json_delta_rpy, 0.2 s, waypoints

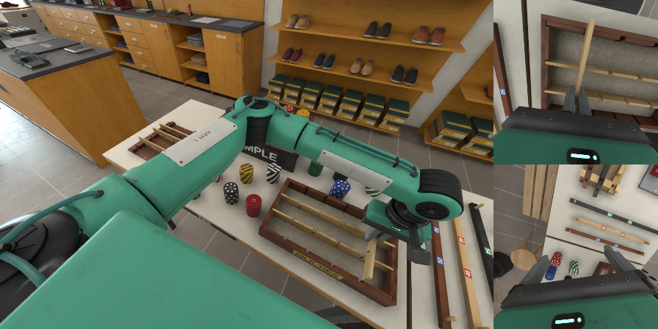R 703 -422 262, 0 1 -100, -92 -40 0, 110. L 432 -188 80, 0 0 -100, 9 100 0, 5. Base. Camera 128 32 565, 61 29 -74, 43 -90 0

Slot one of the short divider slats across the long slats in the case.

{"right": {"rotation": {"roll": -0.1, "pitch": 0.0, "yaw": 0.0}}, "left": {"position": {"x": 0.3, "y": 0.8, "z": -2.9}, "rotation": {"roll": 0.1, "pitch": 1.2, "yaw": 0.0}, "grip": 0.00}, "base": {"forward": -0.2, "left": 0.2, "turn_left": 0.0}}
